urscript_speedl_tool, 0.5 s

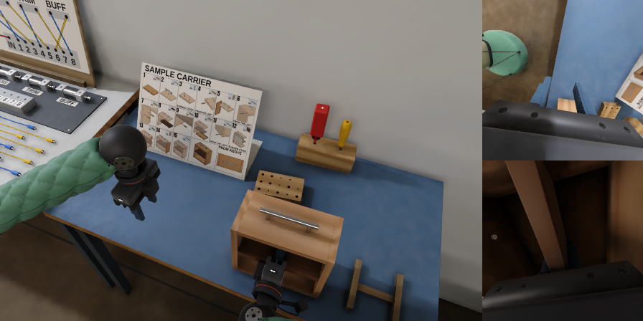R 112 821 417, 36 0 93, 0 100 0, 16. L -226 701 450, 0 100 0, 38 0 93, 44. Base. Camera 931, 0 76 65, 100 0 0

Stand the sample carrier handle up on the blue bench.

speedl(in_tool([0.000, 0.004, -0.001, 0.00, 0.00, -0.01]), a=5) # right
rq_move(126) # right
speedl(in_tool([0.000, -0.002, -0.001, 0.00, 0.00, 0.00]), a=5) # left
rq_move(153) # left
set_base([0.000, 0.000, 0.000])
